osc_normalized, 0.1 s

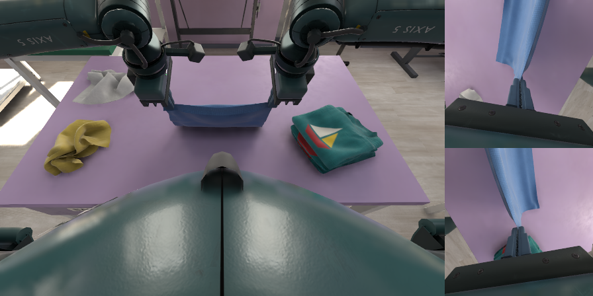R 433 -124 999, 25 0 -97, 97 0 25, 2. L 429 129 998, 24 0 -97, -97 0 -24, 2. Base. Head 0 57. Camera 99 0 1310, 54 0 -84, 0 -100 0

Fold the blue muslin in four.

[-0.054, -0.001, -0.039, 0.000, 0.000, 0.000, 0.99, -0.053, -0.003, -0.043, 0.000, 0.000, 0.000, 0.99, 0.000, 0.000, 0.000, 0.000, 0.000]
